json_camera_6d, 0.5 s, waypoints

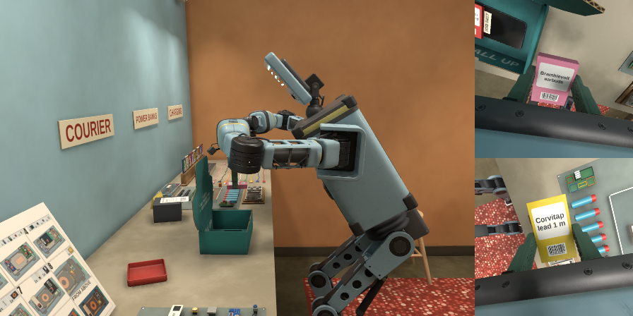R 49 41 1792, -3 98 -18, -98 0 19, 54. L -9 97 1459, 4 99 16, -4 -16 99, 54. Base. Camera 494, -4 -99 -16
{"right": {"position": [0.049, 0.041, 1.792], "rotation": [-0.184, -0.187, -0.965, -0.982, 0.003, 0.187], "gripper": 0.054}, "left": {"position": [-0.009, 0.097, 1.459], "rotation": [-0.999, 0.042, -0.034, -0.041, -0.160, 0.986], "gripper": 0.054}, "base": [0.000, 0.000, 0.000]}

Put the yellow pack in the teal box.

{"right": {"position": [0.049, 0.041, 1.792], "rotation": [-0.184, -0.187, -0.965, -0.982, 0.003, 0.187], "gripper": 0.053}, "left": {"position": [-0.009, 0.097, 1.459], "rotation": [-0.999, 0.042, -0.034, -0.040, -0.159, 0.986], "gripper": 0.053}, "base": [-0.015, 0.081, 0.020]}
